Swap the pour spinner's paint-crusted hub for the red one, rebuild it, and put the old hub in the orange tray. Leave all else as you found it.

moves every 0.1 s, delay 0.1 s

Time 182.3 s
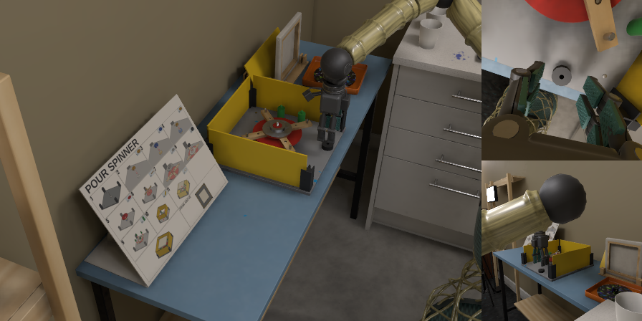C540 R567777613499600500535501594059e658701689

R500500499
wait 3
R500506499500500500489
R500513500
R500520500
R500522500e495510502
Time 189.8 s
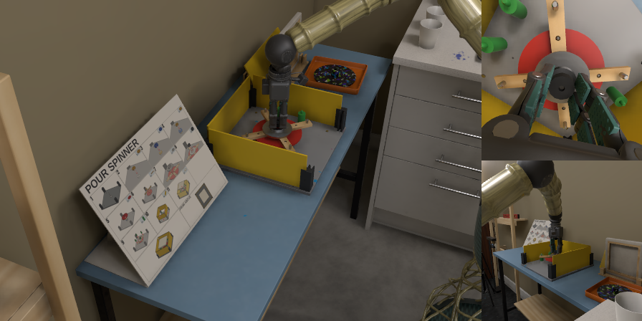C540 R529769619499600500477500403033e636672653

R499502500500554500500
R499502500500555500500e497480472
R499502500500554500500
R499502500500554500500e496482470
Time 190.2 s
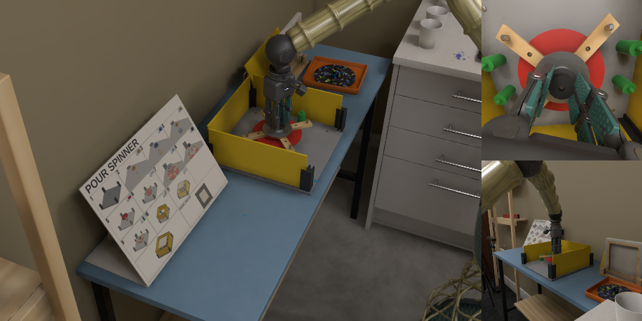C540 R529769619499600500419499441033e636665645

R499502500501554500500
R499502500500554500500e495484467
R499502500500554500500
R499502500501553500500e494486463
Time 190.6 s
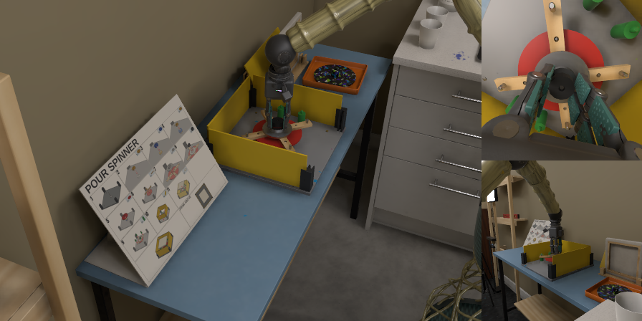C540 R529769619499600499401499517033e635657632

R499502500501554499500
R499502500500554500500e493490461
R499502500500554500500
R499502500500552500500e492494460
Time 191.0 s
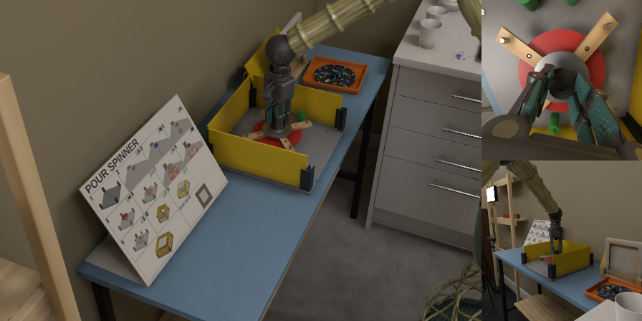C540 R529769619499600500452500588033e632651611

R499502500500542500500
R499502500500532499500e491499461
R499502500500527499500e486502441
R499502499500522500500e485505436
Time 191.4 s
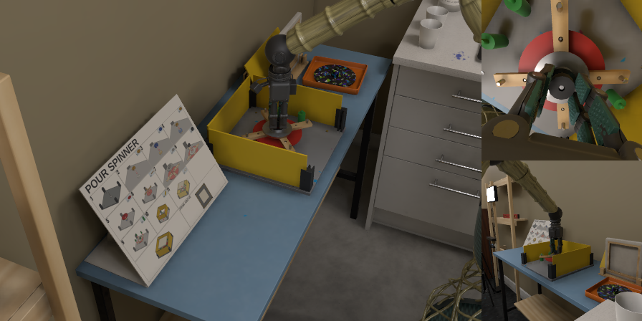C540 R529769619500600500509500600033e628650592

R499501499501513500500e490505457
R499501499501505500515
R499501500
hold
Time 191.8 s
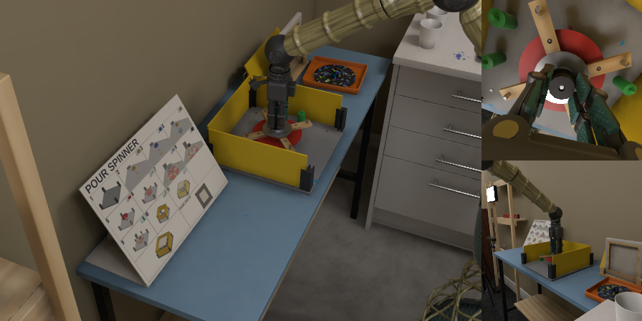C540 R529770619500600500525500597034e625651582

hold
R500499500500498500500
R500500500500482500500
R500500500500461500500
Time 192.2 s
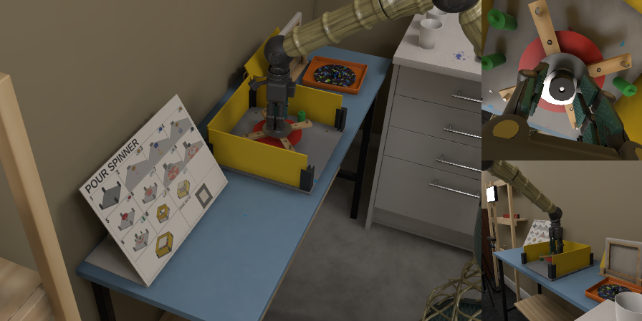C540 R528770619500600500524500597048e625651582

R501500500500449500500
R501500500500447500500e510497542
R500500500500447500500
R500500500499447500500
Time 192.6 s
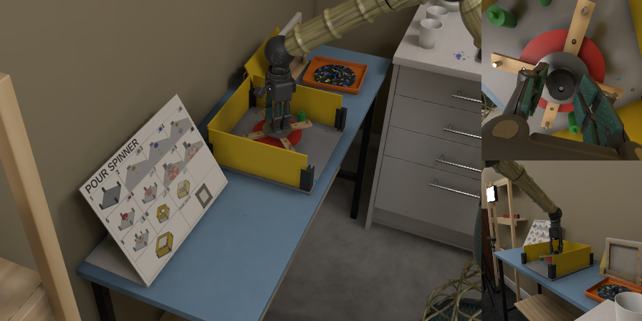C540 R528770619500600501458499591048e628649596

R500500500499447500500e508505542
R500500500500447500500
R500500500500448500500e507509541
R500500499500447500500
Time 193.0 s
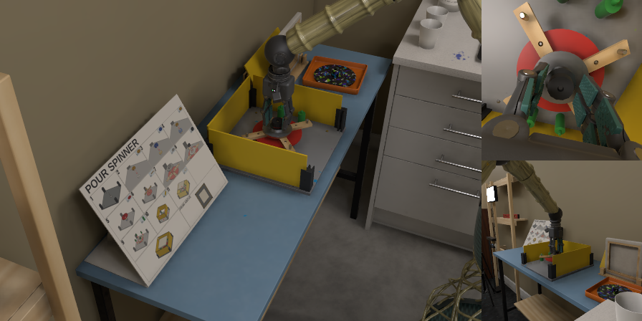C540 R528770619499600500405499533048e632651613

R500500500500447500500e505513539
R500500500500447500500
R501500499500447500500e504517536
R500500499500447500500
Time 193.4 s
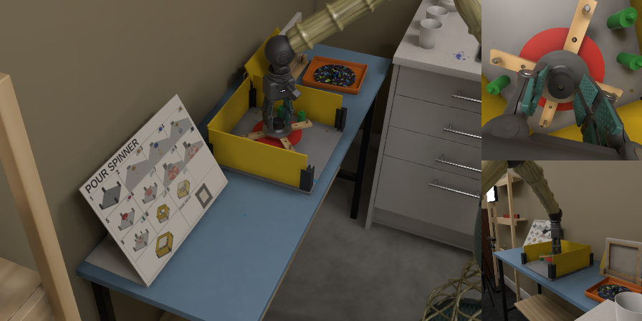C540 R528770619499600500411499455048e634656630

R500500500500447499500e502519533
R500500500500447499500
R500501500500448500500
R500500499500447500500e502521527
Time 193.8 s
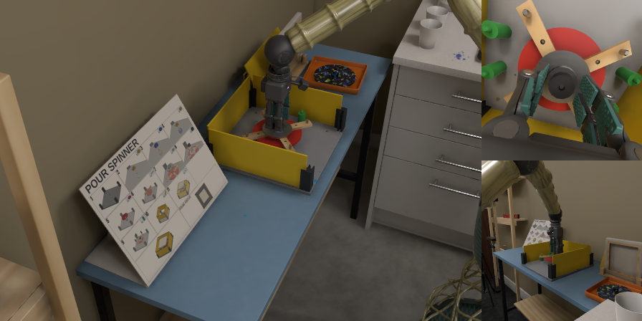C540 R528770619500600500479500402048e636666647

R500500499500447500500
R500501500500447500500
R500500499500447500500e500522522
R500500499500447500500
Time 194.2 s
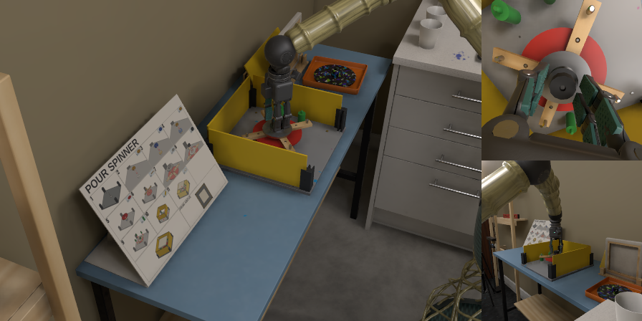C540 R528770619499600500556501417048e636676657

R500500500500447500500
R500500500500447499500e499520516
R501500498500447499500
R500500500500447500500e499520515
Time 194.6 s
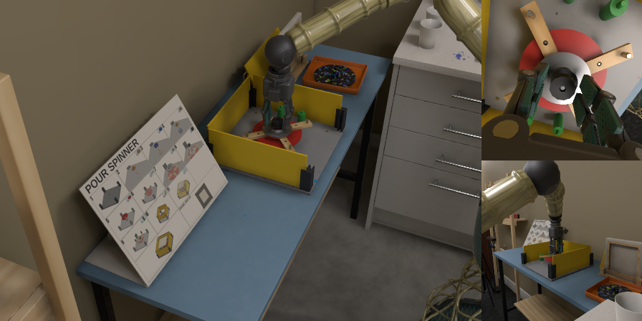C540 R528770619499600500596501473048e636682662

R500500500500447500500
R500500499500447500500
R500500499500446500500e499518511
R500500499500447500500
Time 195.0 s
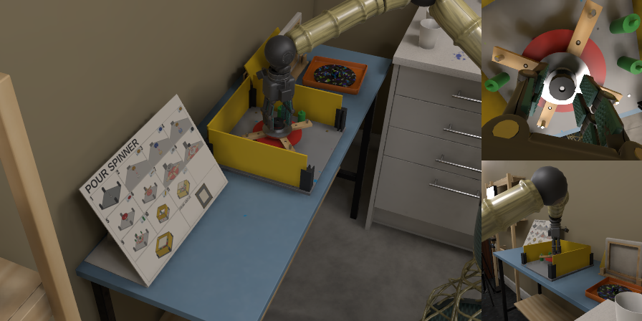C540 R528770619499600500587501550048e635689668

R500501500500447500500e498517509
R500500500500447500500
R500500499500447500500e498516508
R500500499500448499500
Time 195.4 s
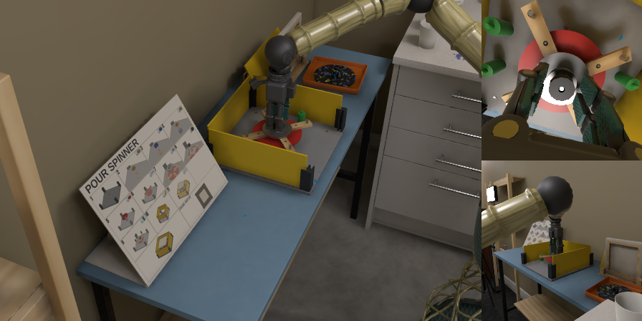C540 R528770619499600500525500597048e635696672

R500500500500465500500
R500500499500485500500
hold
hold
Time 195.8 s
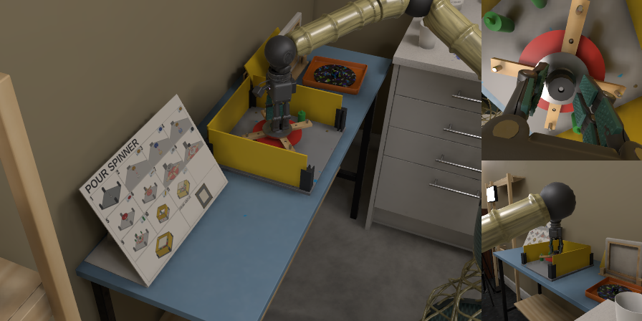C540 R528770619499600500472500596048e634700673

R500499501500499500500
R501497501500497500500
R501498500500497500500
hold
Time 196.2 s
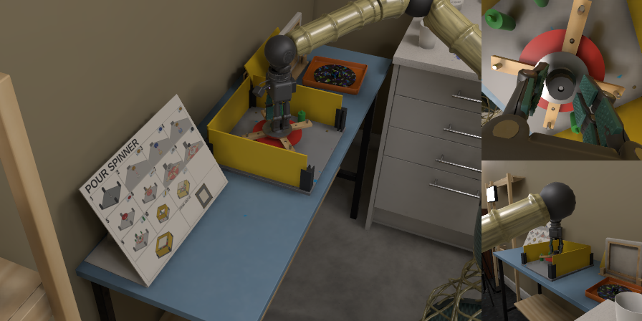C540 R528769619499600500470500595048e635700674

R500500500
R500499500500500500460
R500499500500500500460
R500500499500500500460
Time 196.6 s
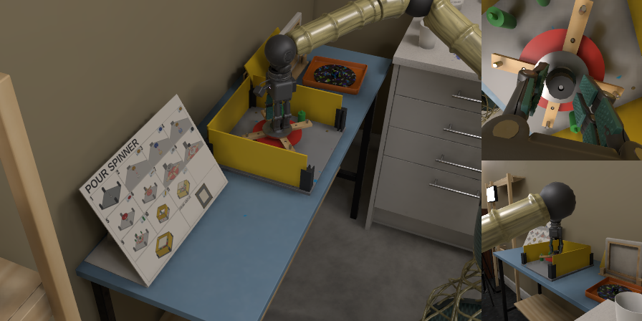C540 R528769619499600500469500595044e635700674

R500500500500500500490
R500500500500501500490e500503501
R500501500500508500490e499502500
R500501500500518500500
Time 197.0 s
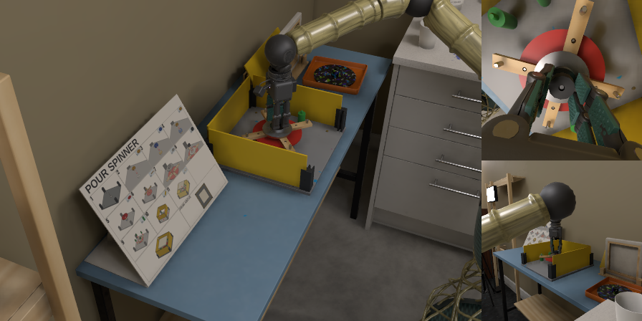C540 R529769619499600500470500595033e635701674

R500501500500533500500e500492496
R500501500500545500500
R500501500500551500500e501487494
R500501500500553500500
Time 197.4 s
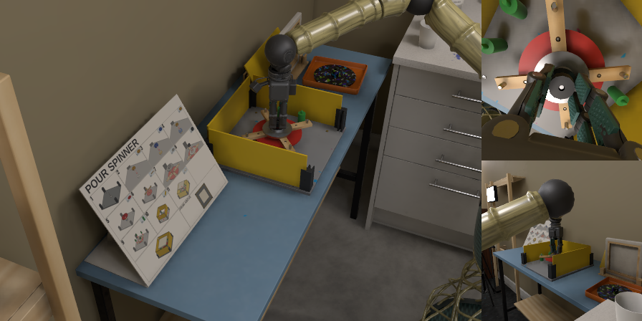C540 R529769619499600500514500599033e635697672

R500501500500552500500e501485492
R500501500500552500500
R500501500500553500500e501485490
R500501500500552500500
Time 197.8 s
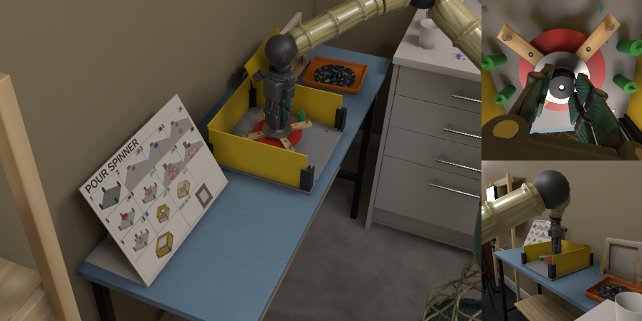C540 R529769619499600500581501559033e636691669

R500501500500552500500e501484489
R500501500500552500500
R500501500500553500500e500482487
R499500500501552500500
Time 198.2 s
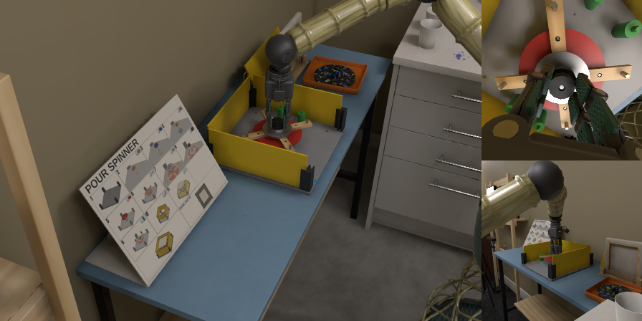C540 R529769619499600499599501485033e636683664

R499500501500552499500e500481483
R500500501500553500500e500482483
R500500501500553500500
R500500501500552499500e499481479
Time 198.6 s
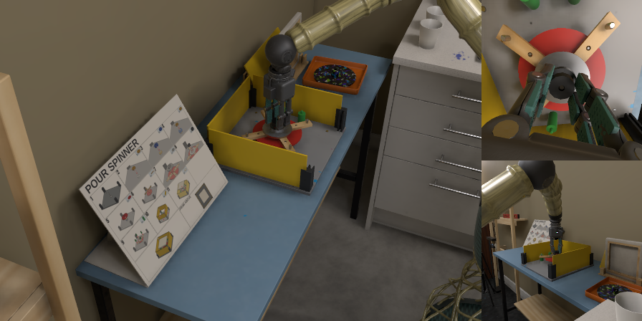C540 R529769619499600500559500419033e637675657

R499500500500553499500
R499500501500553500500e498481476
R500500501500553500500
R500500501500553500500e498481472
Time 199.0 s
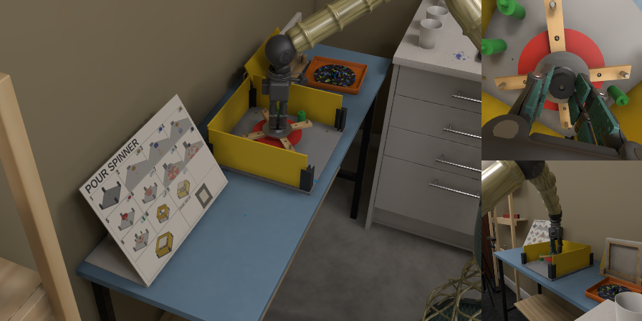C540 R529770619499600500484499401033e636667647

R500500501501552500500
R500500501501552500500e497483469
R500500501500553500500
R500500501500553500500
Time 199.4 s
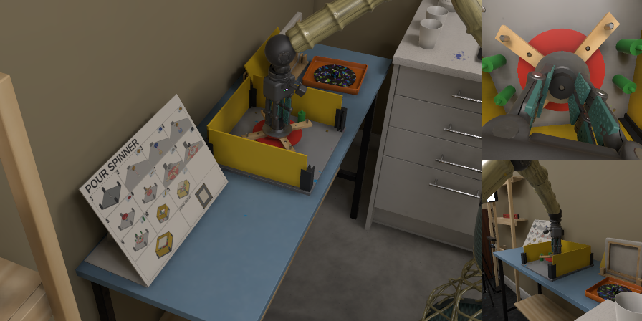C540 R529770619499600500419499441033e635659635

R500500501501553500500e494485462
R500500501501552500500
R500500501501552499500
R500500501501553499500e492492458
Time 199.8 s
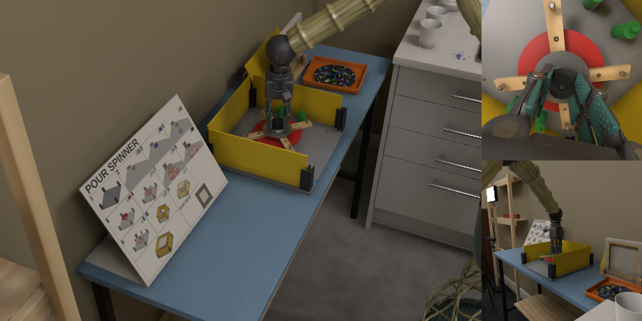C540 R529770619499600499401499516033e633652620

R499500501501552499500
R500499501500552500500
R499499501500553500500e492498459
R499499501500553499500
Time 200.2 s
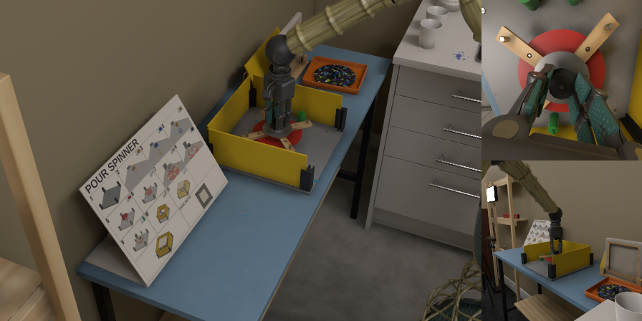C540 R529770619499600499442500582033e630649602

R499499501500551499500e491503461
R499499501500548500500
R499499501501531500500
R499499501501512500515
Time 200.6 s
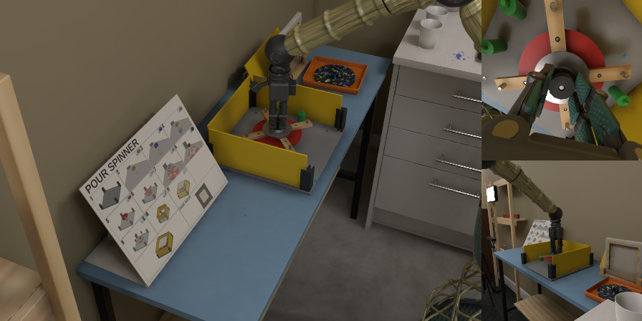C540 R529770619500600499515501599033e626650586

hold
hold
hold
R500500498500497500500
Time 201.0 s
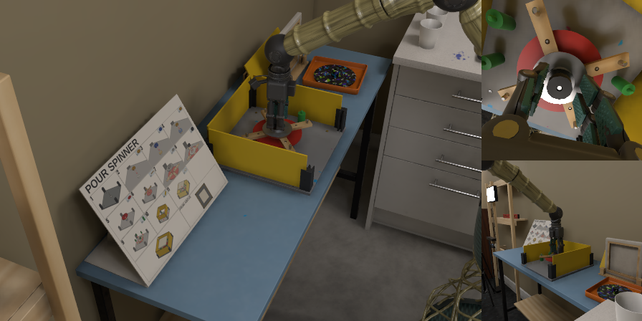C540 R528770619500600500525500597048e626651583

R501500499500479500500
R501500500500458500500
R500500500500448500500
R500500500500446500500
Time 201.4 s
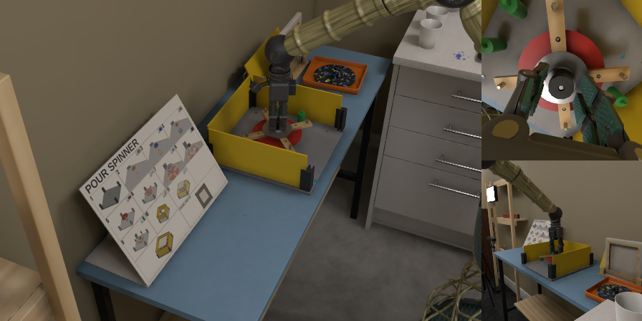C540 R529770619500600500484500599048e628650593

R500500500500446500500e509500544
R500499500500445500500
R500500500500446500500
R500500499500446500500e507508543
